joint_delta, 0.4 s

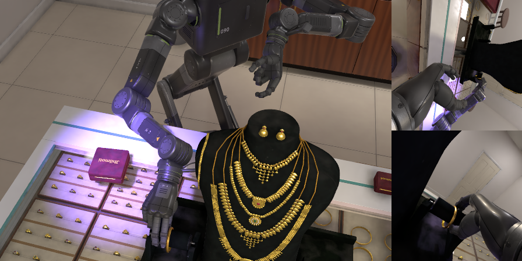R joints 44 47 -21 76 1 -62 54, 623 -579 98, 37 -33 -87, 61 -62 50, 36, tips 16 22 124, 24 73 125, 7 73 125, -10 43 56, -22 42 51. L joints 85 20 -73 124 -132 66 17, 398 -144 260, 27 -96 1, -48 -13 87, 64, tips 15 -7 124, 23 -86 126, 6 -87 125, -10 -40 66, -21 -39 60. Torso joints 329. Camera 1152 -802 1111, -58 35 -73, 51 86 1

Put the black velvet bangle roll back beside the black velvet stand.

R488497501499492508510485t502530491i498484496m499485495r500500500l500500500 L500500500500500500500499t500500500i500500500l500500499
